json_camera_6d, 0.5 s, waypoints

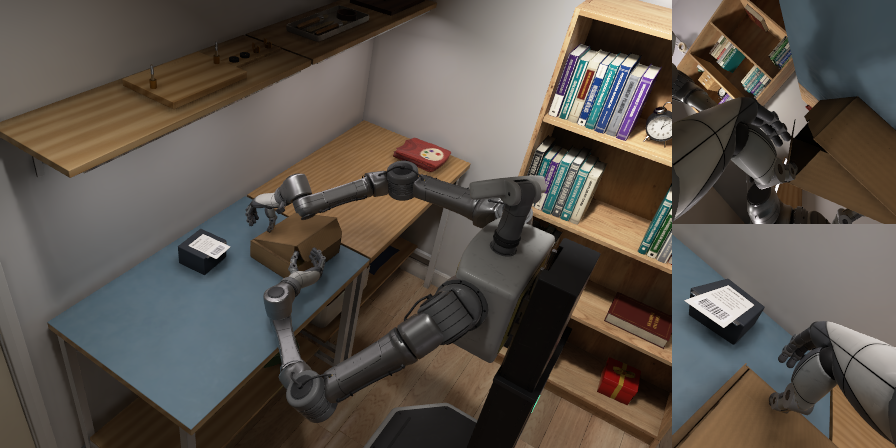R -257 4 2068, -16 77 62, -87 -40 27, 49, tips 13 18 134, 25 83 135, 6 84 135, -11 84 131. L -102 102 1936, -15 -71 69, -95 -8 -30, 35, tips 15 -26 133, 25 -77 135, 7 -78 136, -11 -78 132. Base. Camera 2161, 10 -79 -60
{"right": {"position": [-0.257, 0.004, 2.068], "rotation": [-0.458, 0.502, -0.734, -0.875, -0.402, 0.271], "gripper": 0.049, "thumb": [0.013, 0.018, 0.134], "index": [0.025, 0.083, 0.135], "middle": [0.006, 0.084, 0.135], "ring": [-0.011, 0.084, 0.131]}, "left": {"position": [-0.102, 0.102, 1.936], "rotation": [-0.268, 0.703, 0.659, -0.951, -0.083, -0.298], "gripper": 0.035, "thumb": [0.015, -0.026, 0.133], "index": [0.025, -0.077, 0.135], "middle": [0.007, -0.078, 0.136], "ring": [-0.011, -0.078, 0.132]}, "base": [0.000, 0.000, 0.000]}

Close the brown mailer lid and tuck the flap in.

{"right": {"position": [-0.258, 0.007, 2.070], "rotation": [-0.458, 0.502, -0.734, -0.874, -0.405, 0.268], "gripper": 0.052, "thumb": [0.013, 0.015, 0.134], "index": [0.025, 0.083, 0.135], "middle": [0.006, 0.084, 0.135], "ring": [-0.011, 0.084, 0.131]}, "left": {"position": [-0.105, 0.103, 1.935], "rotation": [-0.256, 0.710, 0.656, -0.941, -0.027, -0.338], "gripper": 0.045, "thumb": [0.014, -0.020, 0.134], "index": [0.025, -0.080, 0.135], "middle": [0.007, -0.082, 0.136], "ring": [-0.011, -0.082, 0.132]}, "base": [0.000, 0.000, 0.000]}
